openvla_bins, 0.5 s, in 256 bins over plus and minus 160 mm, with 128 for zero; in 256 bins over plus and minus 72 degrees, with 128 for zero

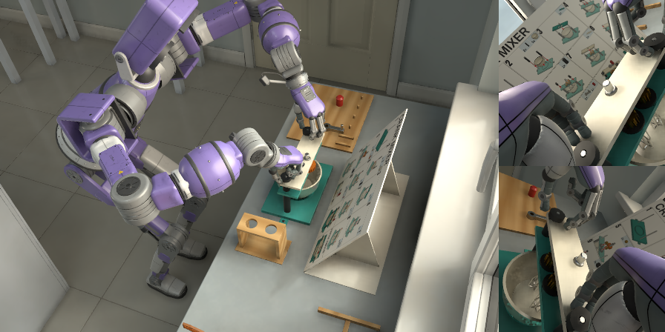R 98 27 1466, 8 66 75, 84 -45 31, 21, tips 15 27 124, 23 62 125, 6 63 125, -10 40 63. L 168 -104 1571, 9 66 74, -60 -56 57, 36, tips 15 -21 124, 24 -72 125, 6 -72 125, -10 -41 66. Base. Camera 1287, -8 -66 -75

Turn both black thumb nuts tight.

128 128 128 136 190 198 16 128 129 128 128 127 128 128 127 129 128 129 125 128 128 128 128 128 128 95 128 128 128 128 128 128 128 128 128 128 128 128 128 128 128
